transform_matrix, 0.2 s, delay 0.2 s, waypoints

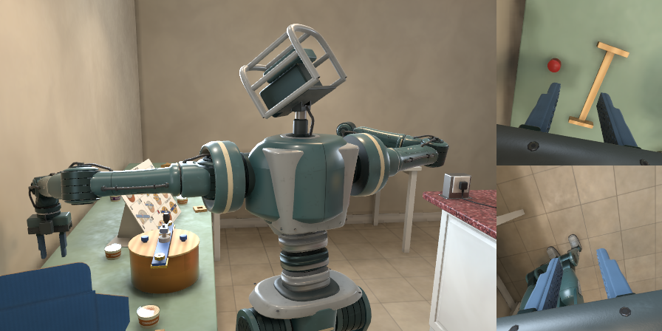R 348 -365 251, 0 1 -100, -27 -96 0, 43. L 374 638 128, -1 -2 -100, -19 -98 2, 46. Base. Camera -889 504 654, 91 -36 -22, -36 -93 1
right matrix: 0.963 -0.268 -0.001 0.348 -0.268 -0.963 0.005 -0.365 -0.003 -0.005 -1.000 0.251; gripper: 0.043
left matrix: 0.982 -0.186 -0.011 0.374 -0.186 -0.982 -0.017 0.638 -0.008 0.019 -1.000 0.128; gripper: 0.046
base: 0.000 0.000 0.000

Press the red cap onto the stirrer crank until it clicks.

right matrix: 0.964 -0.266 -0.007 0.348 -0.266 -0.964 0.001 -0.366 -0.007 0.001 -1.000 0.250
left matrix: 0.984 -0.178 0.003 0.382 -0.178 -0.984 -0.007 0.680 0.004 0.006 -1.000 0.088
base: 0.001 0.000 0.000
